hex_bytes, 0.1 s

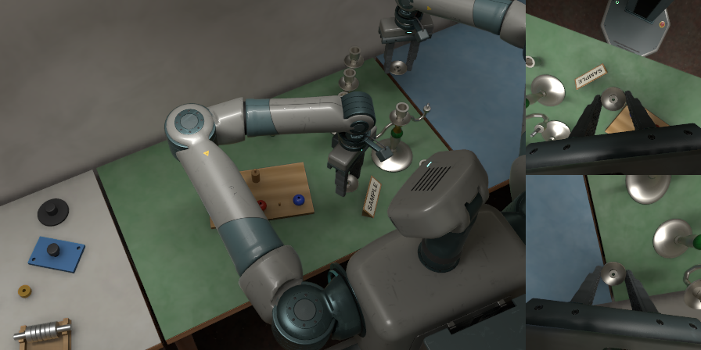R 314 1280 1199, 0 100 1, -99 0 -11, 51. L 146 1258 809, 0 100 -1, -60 -1 -80, 51. Base. Camera 1388, -4 83 55, 100 5 0

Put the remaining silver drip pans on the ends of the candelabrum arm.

9067DA7698047FA7D4AE381473475F80A7EB713AE1800800800
